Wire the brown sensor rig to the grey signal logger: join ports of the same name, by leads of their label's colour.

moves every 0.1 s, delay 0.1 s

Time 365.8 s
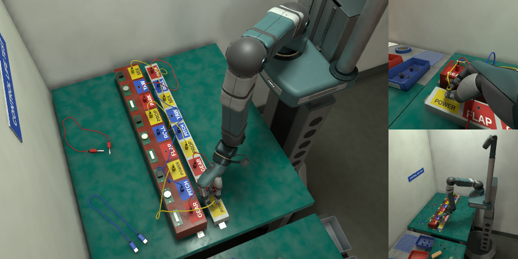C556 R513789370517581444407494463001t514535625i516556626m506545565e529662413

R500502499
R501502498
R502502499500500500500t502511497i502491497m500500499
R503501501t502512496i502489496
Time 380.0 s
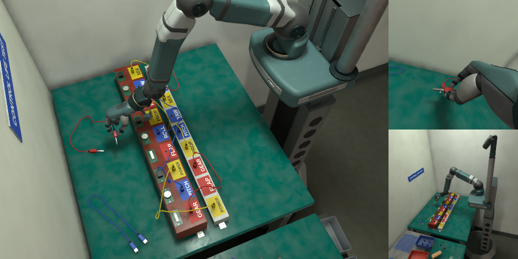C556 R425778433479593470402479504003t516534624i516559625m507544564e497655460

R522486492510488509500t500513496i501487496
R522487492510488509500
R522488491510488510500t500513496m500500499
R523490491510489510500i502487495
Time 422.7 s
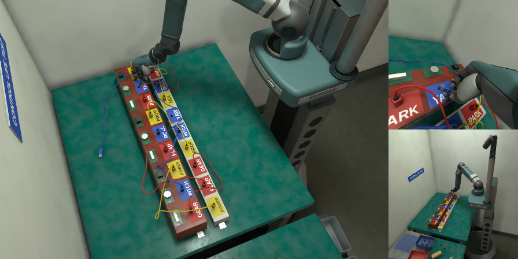C556 R441785502488597479413500550001t516536624i516558625m506545562e498650496

R501501500496506503500t499509497i501491497
R501502501493511506500t499508498i501493498
R502503501491513507500t500506498i501494498
R502504501490513507500
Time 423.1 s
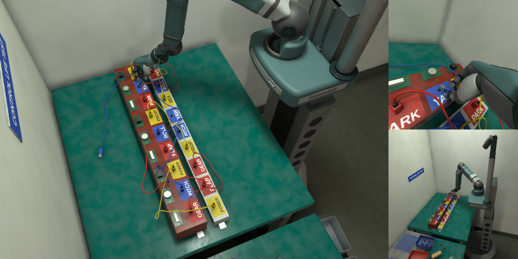C556 R441785502480594473419499559002t514536624i516559625m506545562e498651497

R502505501490513508500t502505499i501495499m500500501
R502506501490513510500t502504499
R502506501490512510500m500500502
R503506500490511511500
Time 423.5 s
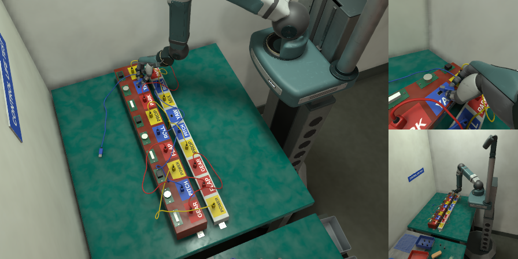C556 R442785502462586465432500573002t515536624i516560625m506545563e496654498

R502506500491510512500m500499502
R502507500491510512500t501503499i500495498
R502507500491509513500
R502507500491508514500
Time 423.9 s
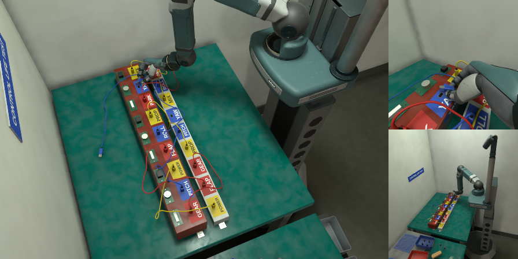C556 R442785502445574461442500582000t515537623i516560625m506544565e494661499

R502507500491507514500t500502500m500500501
R502506500491507515500
R502506500491506515500
R502506500492505515500
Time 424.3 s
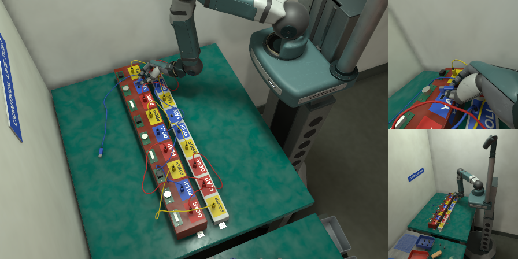C556 R442786502424551460453500588001t516536624i516560625m506544566e491672500

R502506500492504516500
R501506500492503515500
R501505500495502510500
R501503500
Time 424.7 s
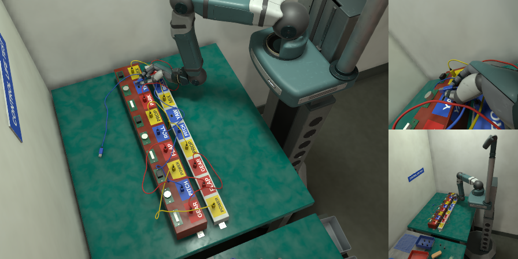C556 R442786502413529459457500590002t516536624i516560625m506544566e489685500

hold
hold
hold
R500501499t500507498i501491498
R500498499t500509497i502490497m500501499
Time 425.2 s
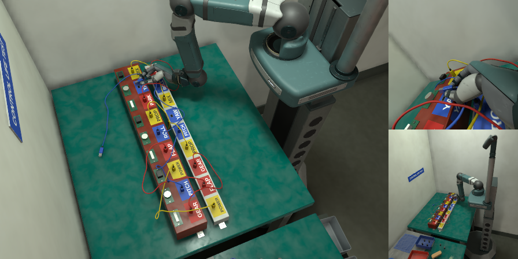C556 R442786502413527459458500591002t516536624i516560625m506544566e489688500

R500493499m500501498
R500485500
R500480500m500500498
R500486500
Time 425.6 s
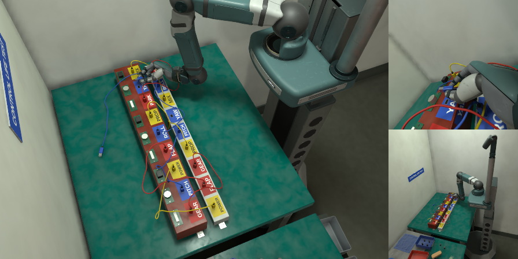C556 R442782502413528459458500591001t516536624i517559625m506545564e489684500

R500495499
hold
hold
R499497500507498498500t500511497i501489497
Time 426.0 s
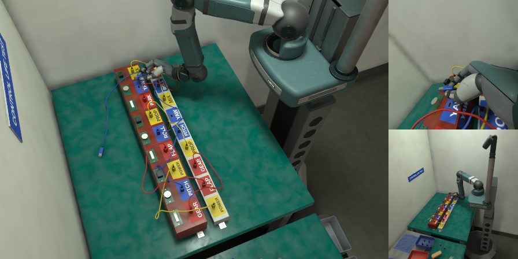C556 R442779502413528459458500591001t516536624i517559625m506545563e489680500

R499495499514497495500t500512496i501488496
R499495499516496493500
R499495498516495493500t501513496i502487496
R499496497516495494500
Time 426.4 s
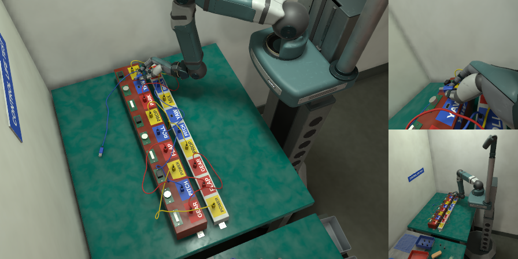C556 R442778502417539461454488588001t515536624i516559625m506545563e490676500

R499496497515495494500
R499497497515495494500
R498496497516494494500
R498497497516494494500
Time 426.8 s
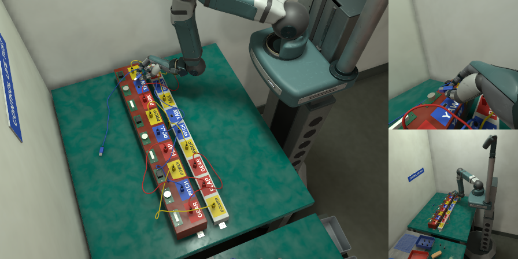C556 R442777501425557468444471578001t515536624i516559625m506545563e491670499

R499497497515494495500
R499498497515494495500
R498498497515494494500
R498498497515493494500
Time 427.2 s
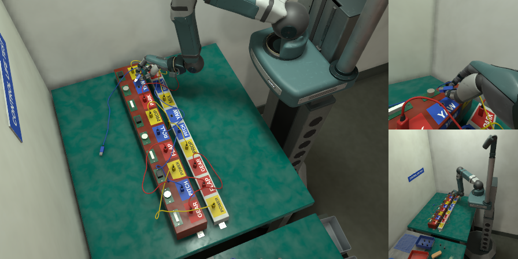C556 R442776500433570476435459564001t515536624i516559625m506545563e492666498

R498498496515493495500
R499499496515493495500
R499498496515493494500
R499498497515493494500
